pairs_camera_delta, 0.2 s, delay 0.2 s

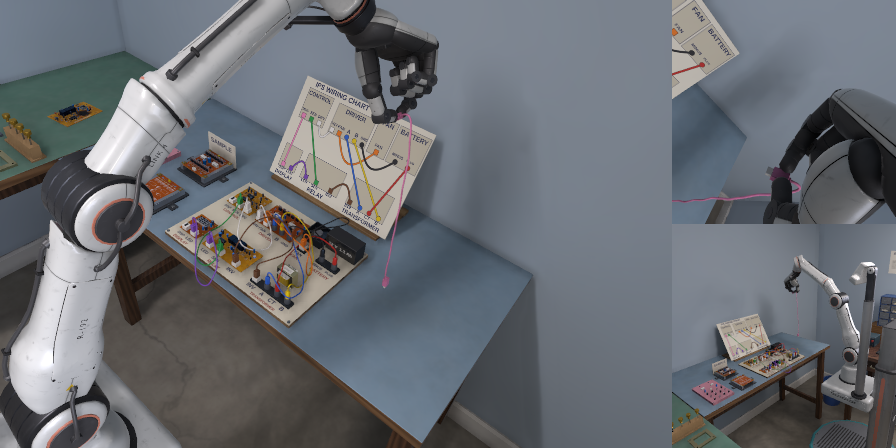R 111 -178 823, 24 88 40, 67 -45 59, 0, tips 26 51 154, 26 80 156, 9 64 89, -15 62 79, -32 59 72. Base. Camera 1719, 11 -74 -66

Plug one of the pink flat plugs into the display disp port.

position x=+0 y=+0 z=+0 thumb thumb_x=+0 thumb_y=+5 thumb_z=-2 index index_x=+1 index_y=-6 index_z=-3 middle middle_x=+0 middle_y=-1 middle_z=+1 ring ring_x=+0 ring_y=+0 ring_z=+0 little little_x=+1 little_y=+0 little_z=+1
